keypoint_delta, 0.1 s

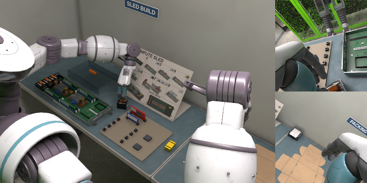R 266 601 614, 0 100 0, 67 0 75, 119, tips 21 -14 152, 30 130 154, 6 130 155. L -52 1038 1340, 1 100 2, 17 -2 98, 20, tips 22 -38 153, 33 -78 154, 9 -78 154. Base. Camera 1133, 1 60 80, 100 -2 0

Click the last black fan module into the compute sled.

R500500500t500500500i500500500 L500513499501500506497501498t500500500i500500500m500500500 B500500500
